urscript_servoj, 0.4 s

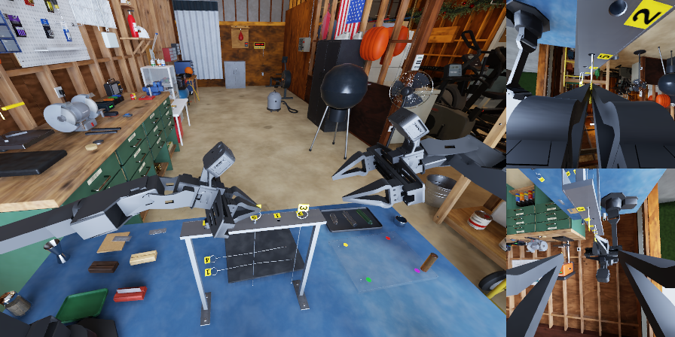R joints 32 -18 89 56 72 -60, 268 -151 448, -2 92 -40, -100 -3 -2, 66. L joints 67 -10 91 2 35 -3, 248 22 393, 34 -83 -44, 93 37 1, 1. Head 4 32. Camera -71 6 691, 85 6 -53, 7 -100 0
servoj([0.5607, -0.3068, 1.5460, 0.9752, 1.2508, -1.0440]) # right
rq_move(1) # right
servoj([1.1659, -0.1729, 1.5810, 0.0306, 0.6184, -0.0439]) # left
rq_move(253) # left
set_head([0.0710, 0.5570])

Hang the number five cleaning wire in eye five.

servoj([1.1646, -0.1746, 1.5943, 0.0331, 0.6078, -0.0464]) # left
rq_move(254) # left
